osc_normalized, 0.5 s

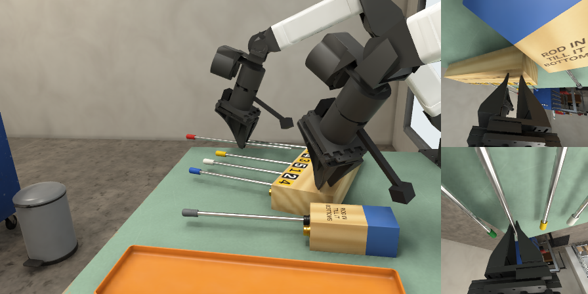R 535 -369 36, 36 -16 -92, 42 91 0, 7. L 382 -76 63, 28 -55 -79, 89 46 0, 22. Camera 494 493 331, 11 -94 -33, -99 -9 -5

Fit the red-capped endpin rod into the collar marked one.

[-0.046, 0.022, -0.096, -0.006, 0.007, 0.004, 1.00, 0.000, 0.000, 0.000, 0.000, 0.000, 0.000, 0.41]
